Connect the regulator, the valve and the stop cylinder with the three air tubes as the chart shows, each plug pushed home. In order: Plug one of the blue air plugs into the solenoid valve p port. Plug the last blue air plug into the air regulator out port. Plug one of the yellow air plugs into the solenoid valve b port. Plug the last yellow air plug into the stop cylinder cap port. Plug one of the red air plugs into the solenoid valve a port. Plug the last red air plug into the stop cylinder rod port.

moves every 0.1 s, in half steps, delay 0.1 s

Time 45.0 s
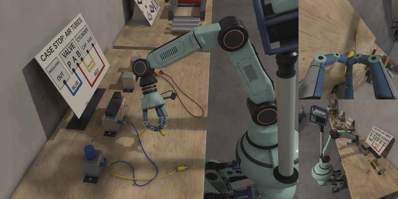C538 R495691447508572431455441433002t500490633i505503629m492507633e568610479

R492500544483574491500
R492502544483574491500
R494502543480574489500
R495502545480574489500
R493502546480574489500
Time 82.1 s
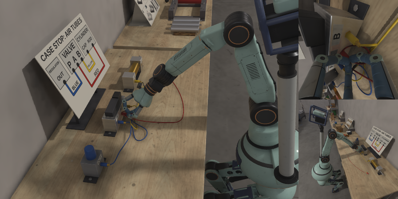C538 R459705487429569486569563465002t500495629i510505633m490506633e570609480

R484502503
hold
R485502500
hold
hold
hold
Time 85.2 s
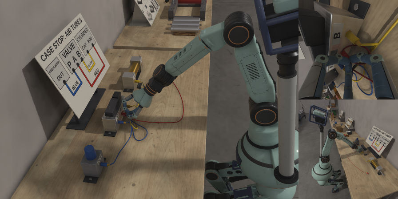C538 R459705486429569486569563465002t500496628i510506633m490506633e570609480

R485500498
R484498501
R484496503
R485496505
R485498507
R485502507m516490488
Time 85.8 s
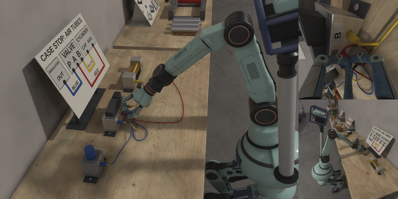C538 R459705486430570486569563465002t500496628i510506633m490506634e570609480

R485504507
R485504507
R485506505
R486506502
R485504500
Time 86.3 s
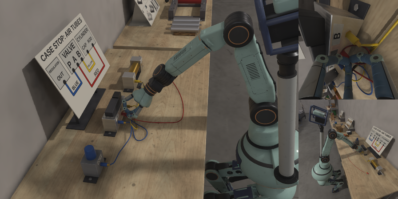C538 R459706486429569486569563465002t500496628i510505633m490506633e570609480

R484500501
R484498503
hold
hold
R485498505
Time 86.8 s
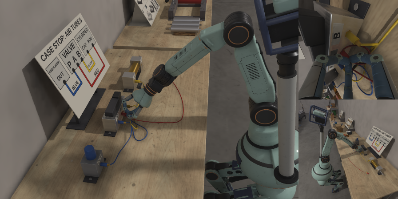C538 R459706486429570486569563465002t500496628i510506633m490506633e570609480

R485498507
R485498507
R485496507
R484498503
R483498499
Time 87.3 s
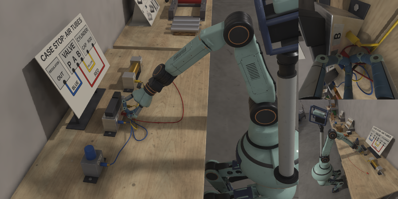C538 R459705486430570486569563465002t500496628i510506633m491506633e570609480

R484496501
R485494505
R486494508
R486496510
R486500510
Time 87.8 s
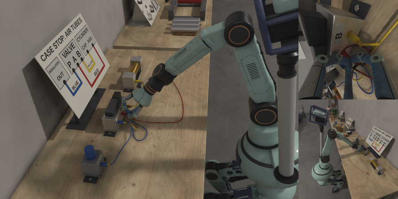C538 R459704487430570486569563465002t500496628i510506633m490507634e570609480

R486504510
R486506508
R485508505
R484506501
R484504501
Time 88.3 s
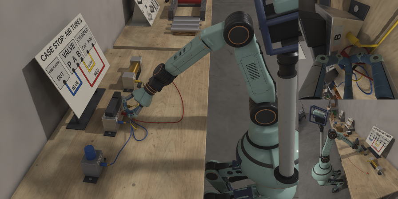C538 R459705487429569486569563465002t500496628i510505633m490506633e570609480

R484500503
R485496505
hold
hold
hold
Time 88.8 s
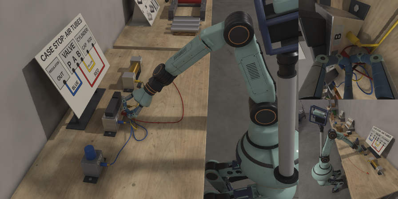C538 R459705487430570486569563465002t500496628i510506633m490506633e570609480

R492500502
R502500499
R508500500
R514500498
R520500496t500504498
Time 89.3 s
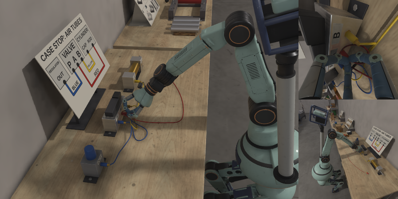C538 R460705486429569486569563465001t500493629i510502633m491503634e572608480

R524500495t500505497
R520500496
R510500499
R506502500
R506500498
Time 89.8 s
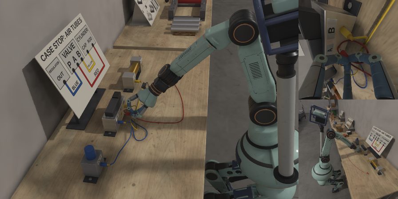C538 R465705486429569486569563465001t500494629i510503633m491503634e575607479

hold
R500500500
hold
hold
R514486498
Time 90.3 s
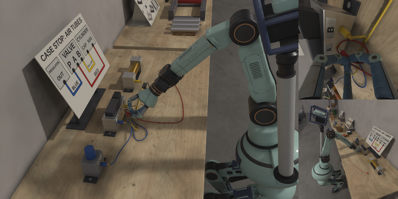C538 R465705486429569486569563465001t500494629i510503633m491503634e575607479

R529474493501500502500
R538466493502500506500
R538460493504498507500
R531462493515488508500
R524466495528474508500
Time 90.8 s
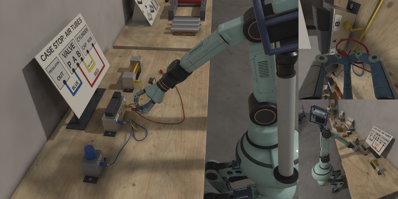C538 R474696484426566487566569472001t500494629i510503633m491503634e588603476

R516472497542460508500
R510480497554450507500
R505484496561446507500
R506486498561446507500
R506486498558446506500
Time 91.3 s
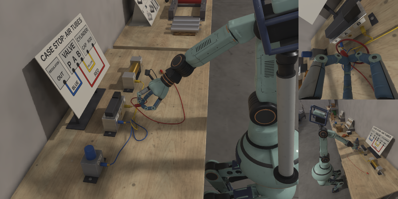C538 R477689483427568488557569545001t500494629i510503633m491503634e595602474

R504486499560446505500
R504488499560446505500
R506490498558446506500
R506490498558446506500
R504488499558446506500
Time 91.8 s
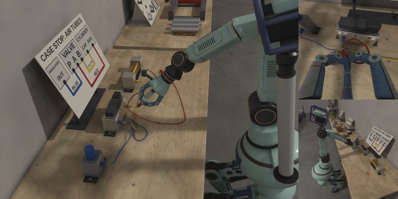C538 R479686483429570491516528595001t500494629i510503633m491503634e598602474

R504488499560444505500
R506490498559446503500
R506490498557446504500
R506490498557444504500
R508492498559444501500
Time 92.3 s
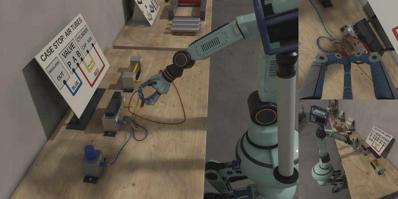C538 R480684482430572495469477592001t500494629i510503633m491503634e601601474

R508494498559444501500
R508494498557446502500
R508494498559444501500
R508494498559444501500
R510496497558446499500
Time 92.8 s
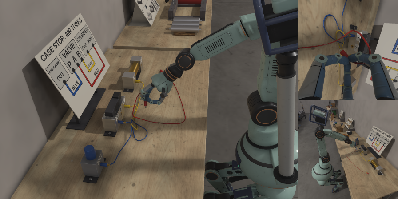C538 R482682482431573499433437538001t500494629i510503633m491503634e604601474

R510498497558444499500
R510498497558444499500
R510498497558444497500
R510500497560444497500
R510502499560444497500
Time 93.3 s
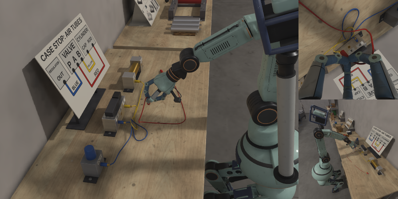C538 R485682481432573505434441454001t500494629i510503633m491503634e607601475

R510504497557444495500
R510506497557446495500
R508508498559444495500
R506508498558444493500
R502510499558446493500
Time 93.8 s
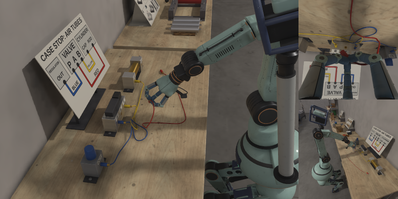C538 R487684481432572510471486405001t500494629i510503633m491503634e609601476

R500510500556446492500
R498510501558444491500
R494512502558444491500
R492514500558444491500
R492512500558444491500
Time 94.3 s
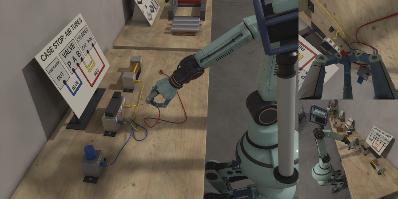C538 R486687481432572514524540412001t500494629i510503634m491503634e606601477

R494510502558446491500
R494510502558446491500
R492510500558444491500
R490512501558446491500
R488514502557448489500
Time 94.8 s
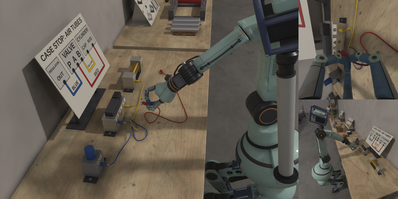C538 R484690482430569518563571469001t500494629i510503634m491503634e602601477

R482518503549456489500
R476522505536466489500
R469530507520482490500
R461534508507496494500
R457536509503502495500
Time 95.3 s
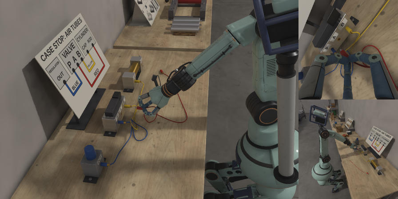C538 R476697483433571520572569499001t500494629i510503634m491503634e589603476

R459536508500504494500
R464530507501504496500
R471526507
R480516504499502498500
R488510502
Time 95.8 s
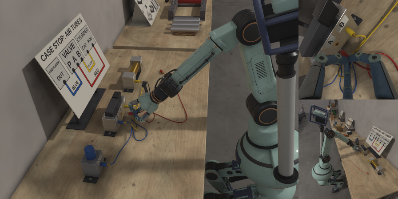C538 R467705485436574522575566498001t500494629i510503634m491503634e576606476

R494504502
R496502501
R498500501
hold
hold
R490500503501494496500
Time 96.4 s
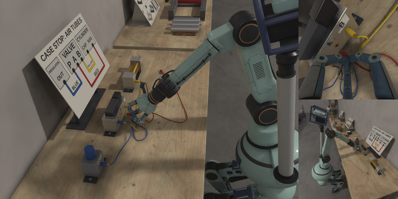C538 R466706485436574522575566497001t500494629i510503634m491503634e575607476

R479498506500490492500
R477498507
R482498503
R486500502
R487500504
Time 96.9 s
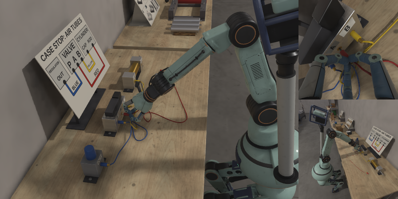C538 R462706486438576519578563501001t500494629i510503633m491503634e571608476

R487500504
R484500503
R482500503
R480500504
hold
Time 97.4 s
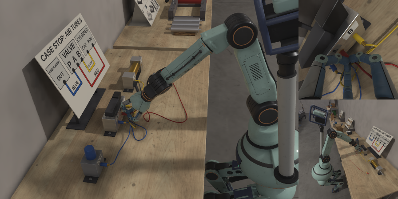C538 R460705487438576519578563501001t500494629i510504633m491504634e569609476

hold
hold
R492500502
R496500501
R498500501
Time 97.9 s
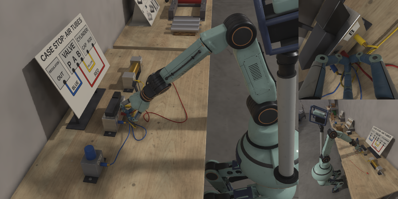C538 R459705487438576519578563501001t500495629i509504633m491504634e570609476

R502500499
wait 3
Rt500502499i489495492m513495491
R500500500t500501500i490496493m511496492
R498500501t500495501i497500496m503500495
Rt500488503i505505498m495505498
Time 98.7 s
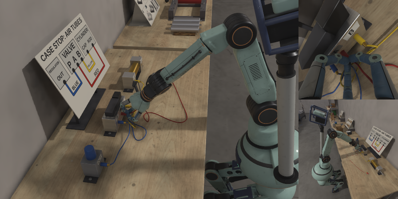C538 R459705487438576519578563501002t500493629i510504633m491503634e570609476

Rt500487503i508506499m492506499
R506496500t500487503i509508500m491507500
R514486498t500491503i509507501m491506501
R516478497t500493502i505504501m495503501
R518474497t500498500i501501500m498501500
